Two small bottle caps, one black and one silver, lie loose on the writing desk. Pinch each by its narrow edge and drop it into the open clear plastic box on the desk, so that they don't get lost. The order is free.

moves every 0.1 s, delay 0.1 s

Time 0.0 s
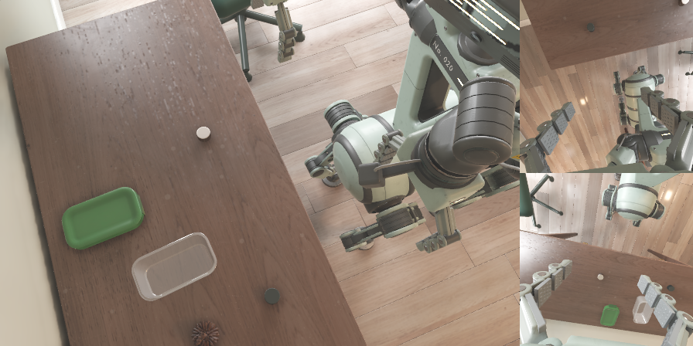C568 R504656381500600500537500407116e537613457 L550645297500600500463500593116e627615279

hold
R495505498500502500500
R488512495500504500460e486509496
R478522490500505500460e479514492
R469531487500506500460e479513487
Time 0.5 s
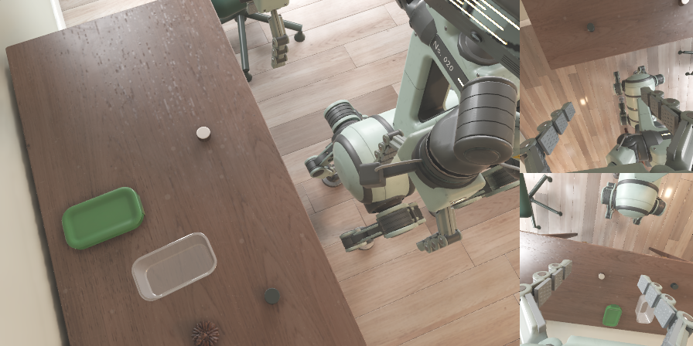C568 R498661379500600500533500405116e532616455 L550645297500600500463500593116e627615279

R466537485500506500500e480512483
R465538485500505500460e481513482
R466539486500505501463e481514482
R467540486500506501500e482515482
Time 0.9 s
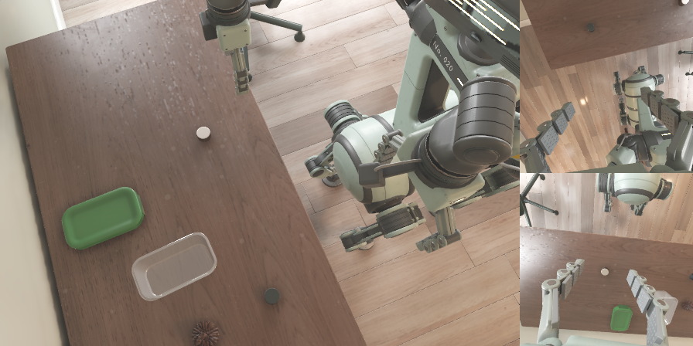C568 R483677372501600501524500403068e523622447 L549645297500600500463500593116e627615279

R468540486499506501500e481518482
R469542486499506501500e477526485
R472543488499506501500
R476544490500506501500
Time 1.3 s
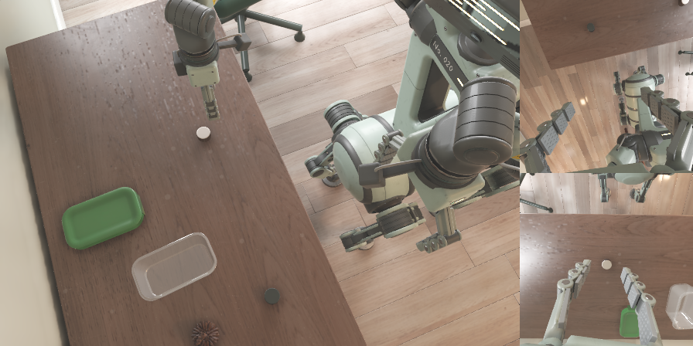C568 R470696367501600500515500401060e514632439 L549645297500600500463500593116e627615279

R483537492500505501500
R490528495499505501500
R496518498
R498511500
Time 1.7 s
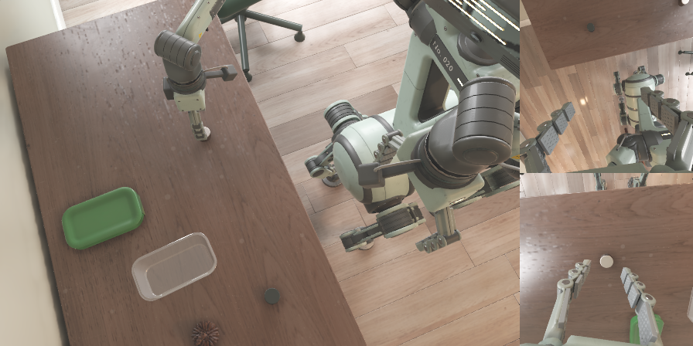C568 R465709364500600500509500400060e510638436 L549645297500600500463500593116e627615279

R499506500500501500500
hold
hold
R501501500
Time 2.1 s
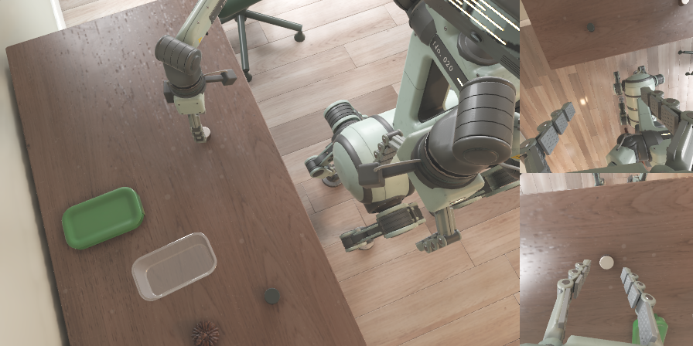C568 R465710364500600500508500400060e509639436 L550645297500600500463500593116e627615279

R501507500
R501513500e494511504
R501518500
R500520500500500500462
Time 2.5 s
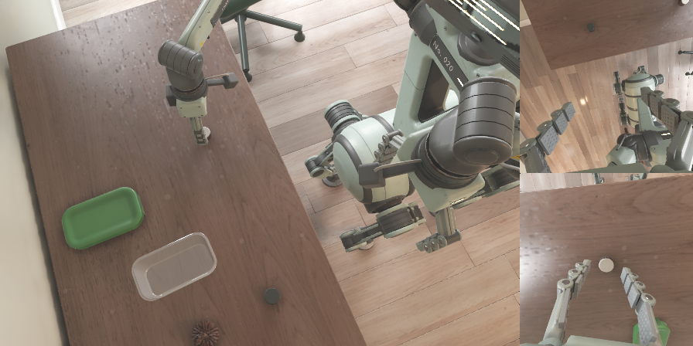C568 R465716364500600500508500400060e508642437 L549645297500600500463500593116e627615279

R500516499
R500510500
R500504500
R500501500
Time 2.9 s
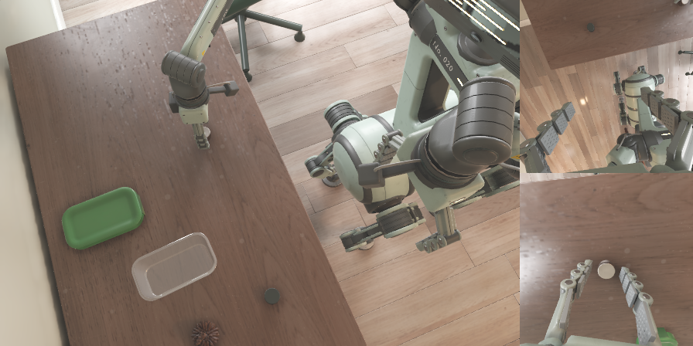C568 R465720364500600500508500400043e507644437 L550645297500600500463500593116e627615279

hold
hold
R500490500
R500480499499501500500
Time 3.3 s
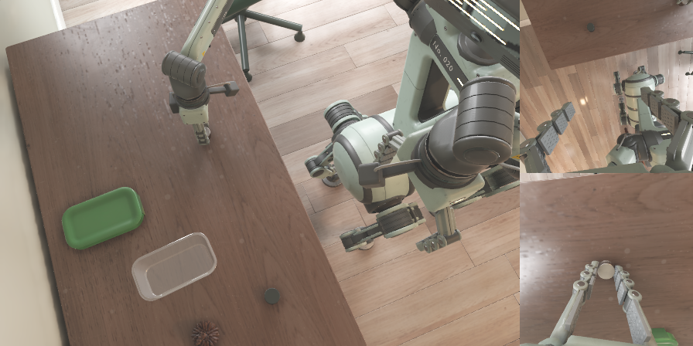C568 R465719364500600500508500400031e507644437 L549645297500600500463500593116e627615279

R500470493497506499500
R499466487495511498500
R498467478493514498500
R498472470492515498500e504492484
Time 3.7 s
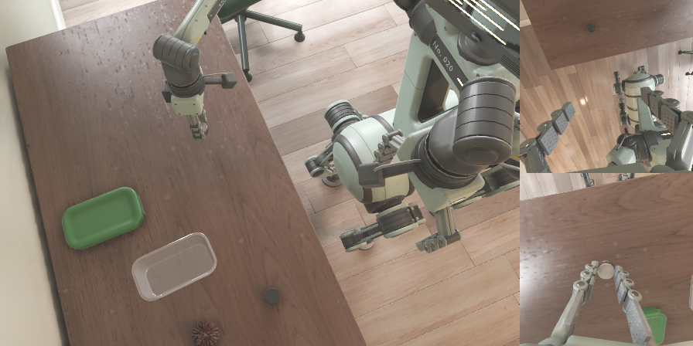C568 R465705358502600492493493401031e508641435 L550645297500600500463500593116e627615279

R498480464492516498500
R498486460492516498500
R497491459491516498500
R497494458491516498500
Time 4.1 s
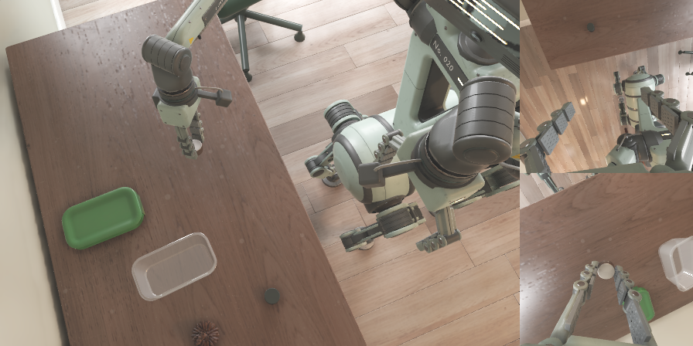C568 R464698342502598480469482407031e509640425 L549645297500600500463500593116e627615279

R497497458491516498500
R497499457491516498500
R497500457491516498500e504505475
R497500458492516498500
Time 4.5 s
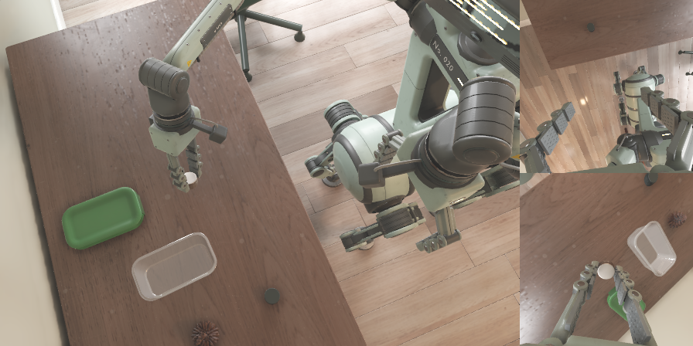C568 R463697323500595468447473420031e510643413 L550645297500600500463500593116e627615279

R497500458492516498500
R497500458491516499500
R496501458491516499500
R496500458491516498500
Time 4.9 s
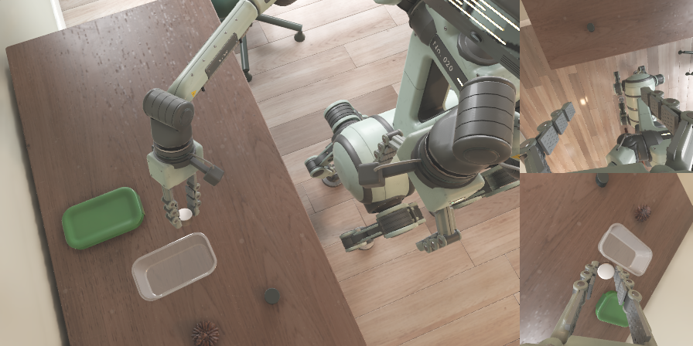C568 R462697304494590457428466439031e513647401 L550645297500600500463500593116e627615279

R497502462491516498500
R497503469492516499500
R497505479495510500500
R498506486
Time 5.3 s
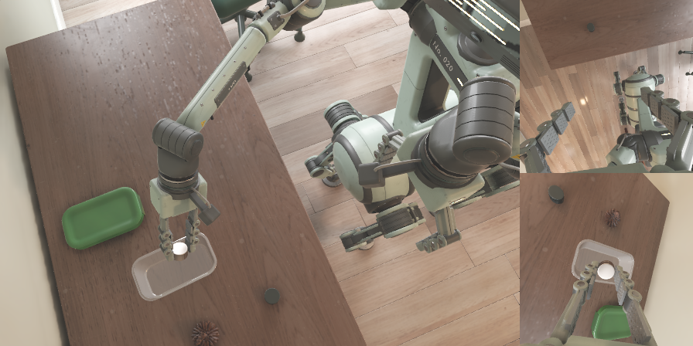C568 R461698291487586450417463459031e516651392 L550645297500600500463500593116e627615279

R499504493
hold
hold
hold
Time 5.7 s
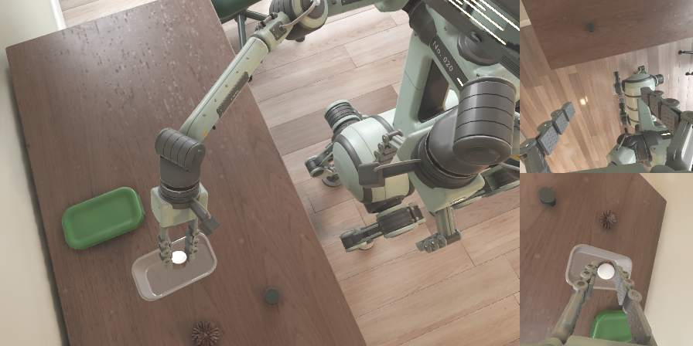C568 R460699289486585450417463459031e516653390 L550645297500600500463500593116e627615279

R501506501
R503512502
R503519502 L500500500
R501521501500500500517
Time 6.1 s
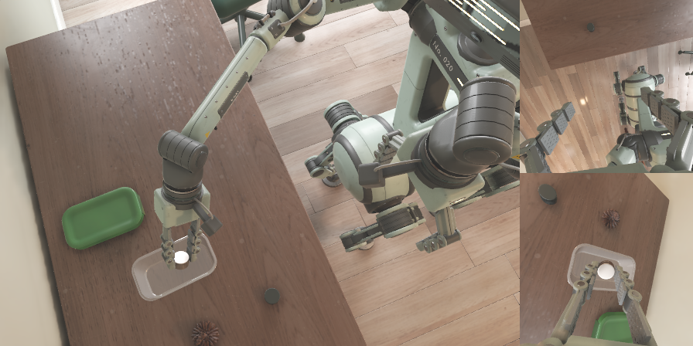C568 R461704289486585450417462459031e515653392 L550645297500600500463500593116e627615279

R500518500
R501511500e499500500
R500505500
R500501500
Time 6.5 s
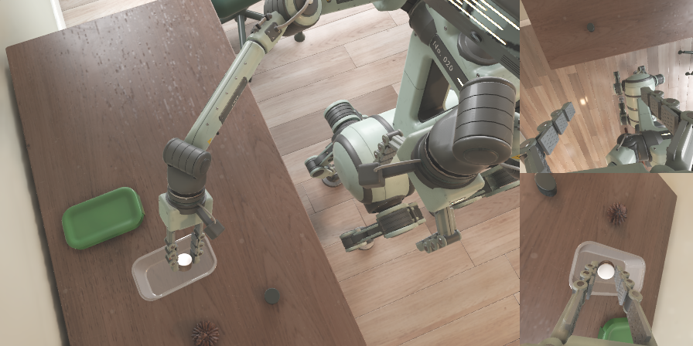C568 R461709289486585450417462459041e514654393 L550645297500600500463500593116e627615279

hold
hold
hold
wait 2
R500489500
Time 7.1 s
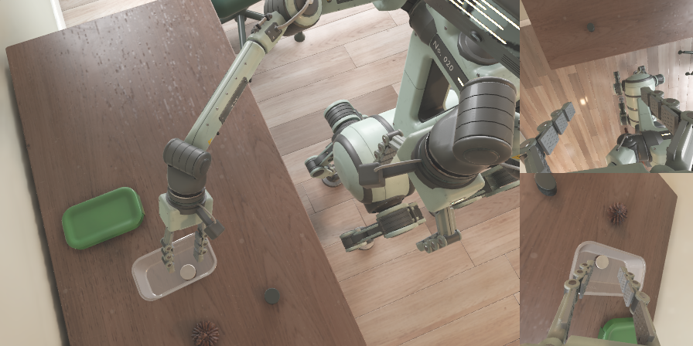C568 R461710289486585450417463459048e514654393 L550645297500600500463500593116e627615279

R504478499500501499500
R519476493501502498500
R536482486502504496512
R546490482503507493500
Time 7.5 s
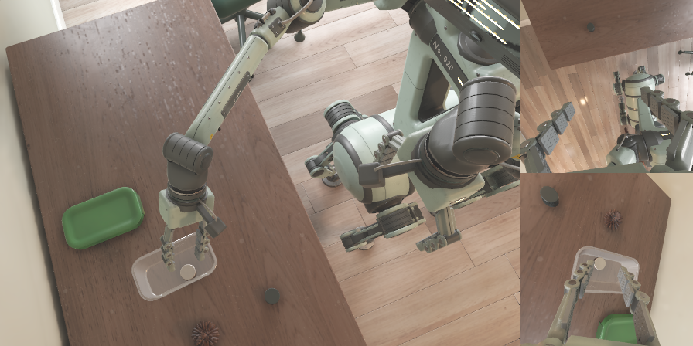C568 R467702287487586451415465461048e518648391 L550645297500600500463500593116e627615279

R549496482504510490500
R549501482505510489500
R549504482505510489500
R547509483505510489500
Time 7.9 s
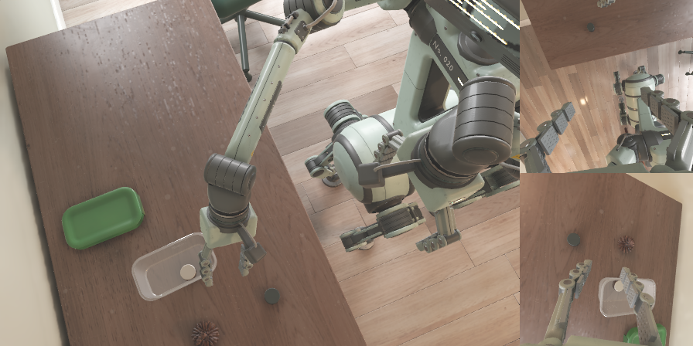C568 R488700279493590458406480472060e525645383 L550645297500600500463500593116e627615279

R542514485505510489500
R529517489504510490500
R515517494504509491500
R506513498502505494500
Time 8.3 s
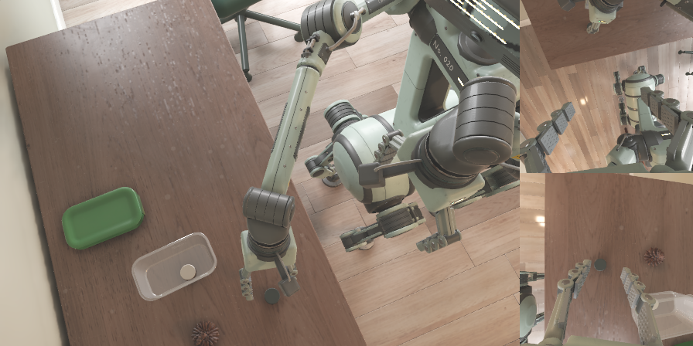C568 R504706274501594465401496486060e530649375 L550645297500600500463500593116e627615279

R502509499
R500504500
hold
hold
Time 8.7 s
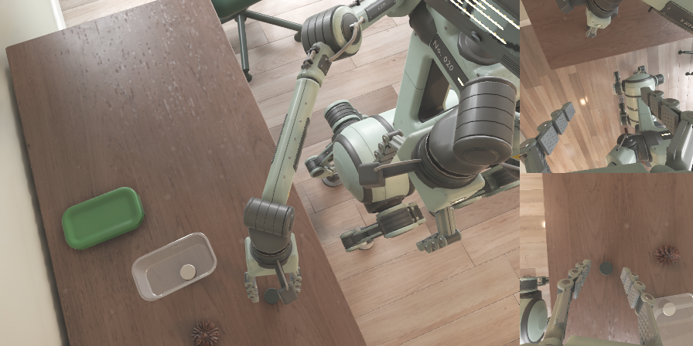C568 R505710273504594466401500489060e530651375 L550645297500600500463500593116e627615279

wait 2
R499504501
R498509501e494507502
R499515501e491511502
R500519500e493511502
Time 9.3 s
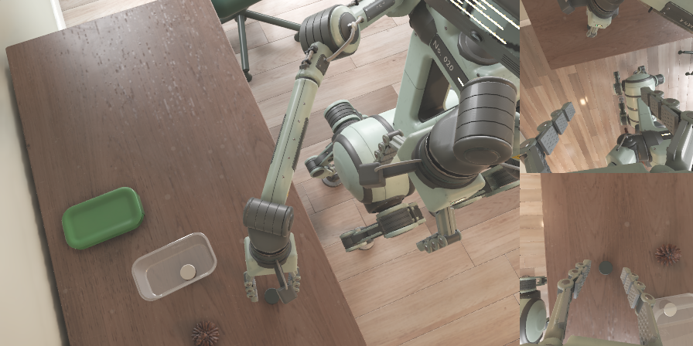C568 R504712274504594466401500489060e528653376 L550645297500600500463500593116e627615279

R500518500
R499514500500500500462
R500510500
R500506500
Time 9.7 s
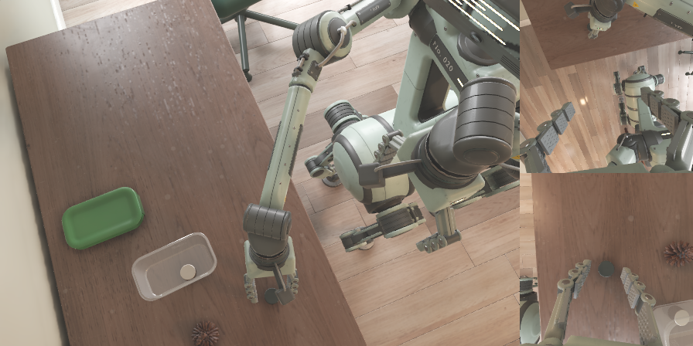C568 R504719274504594466401500489060e526656376 L550645297500600500463500593116e627615279

hold
hold
R500500500
hold
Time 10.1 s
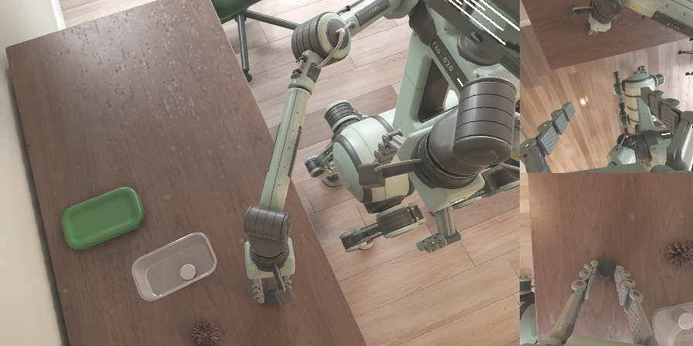C568 R504720274504594466401500489031e526656376 L550645297500600500463500593116e627615279

hold
R500490500
R498479500500500501500
R491465502499499506500
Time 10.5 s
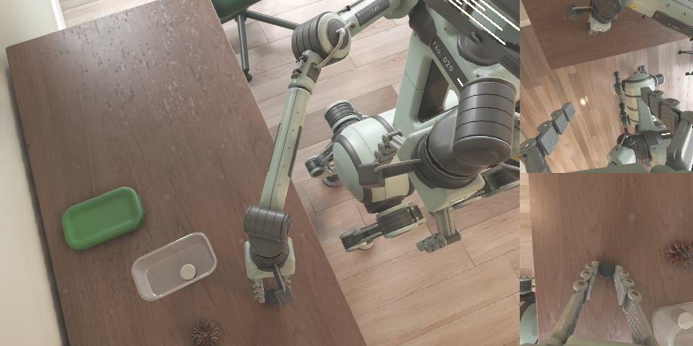C568 R504717274504594466401500489031e527655376 L549645297500600500463500593116e627615279

R483457504498497510500
R470459507498496513500
R459470510498496514500
R450482511497497514500
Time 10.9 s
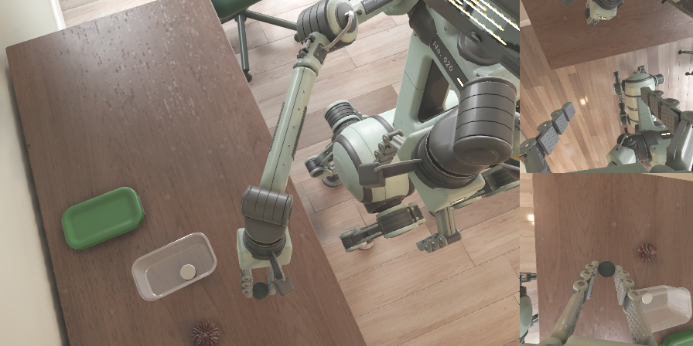C568 R494701276490592463403484485031e528647379 L550645297500600500463500593116e627615279

R447491512497497514500
R446497513497496515500
R446499513497496515500
R451501512497497515500e490500512
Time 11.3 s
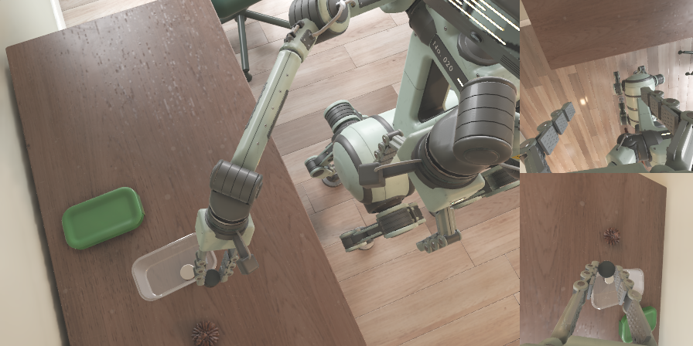C568 R471697281473587458409462481031e522648385 L550645297500600500463500593116e627615279

R457503510497497514500e492499511
R470505507498498509500e493503507
R483506504e495506502
R493504501500500501500e498504500
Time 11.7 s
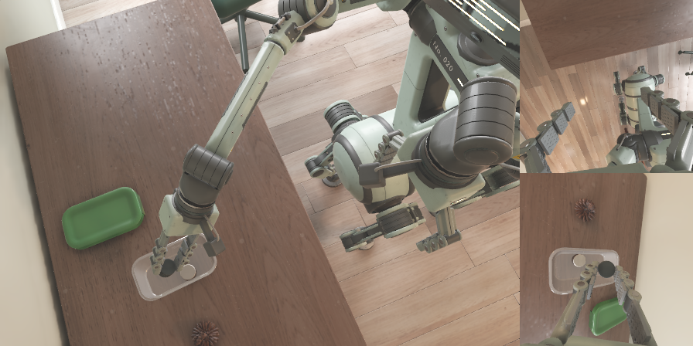C568 R455699285461580454417448479031e519649388 L550645297500600500463500593116e627615279

hold
R501500500
hold
R500501500
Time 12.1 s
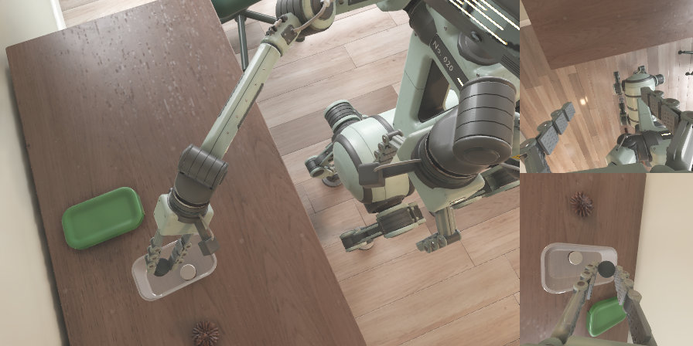C568 R454699285461580454418447479031e519649388 L550645297500600500463500593116e627615279

R500506500
R501513500
R501521500
R501524500500500500517
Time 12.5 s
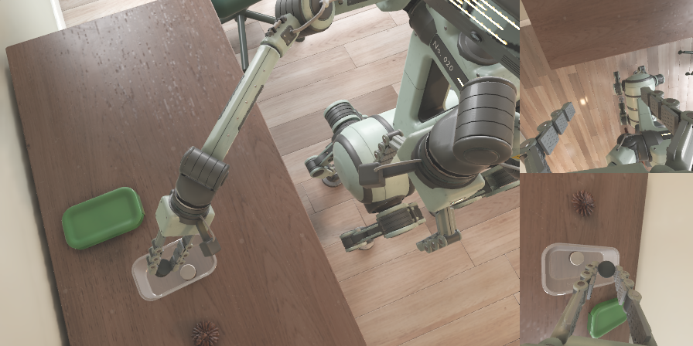C568 R454703285461580454418447479031e518651388 L550645297500600500463500593116e627615279

R500520500
R500512500
hold
R501501500
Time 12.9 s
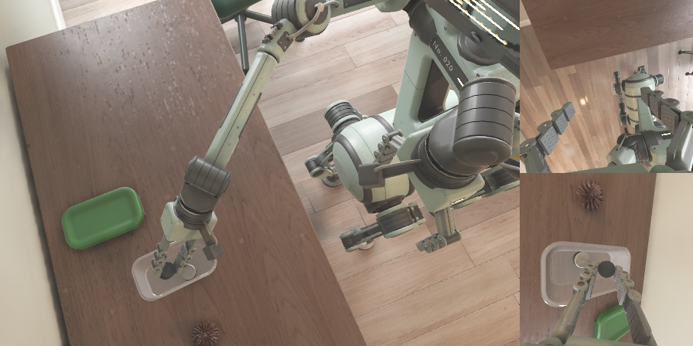C568 R454710285461580454418447479034e517653389 L550645297500600500463500593116e627615279

hold
R500500500
hold
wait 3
R500490500
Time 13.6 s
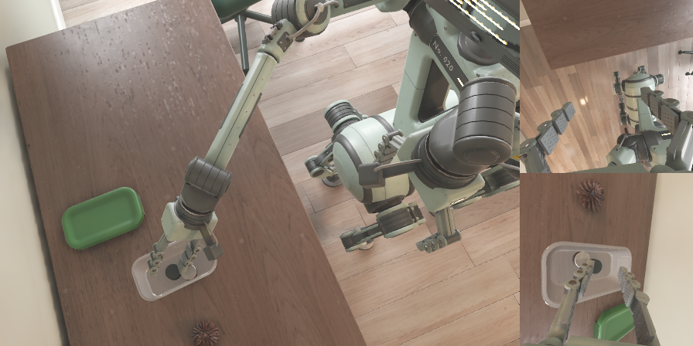C568 R454710285461580454418447479048e517653389 L550645297500600500463500593116e627615279

R500478500500500500540
R501463501500500500540
R503454503500500500540
R509453511500500500540
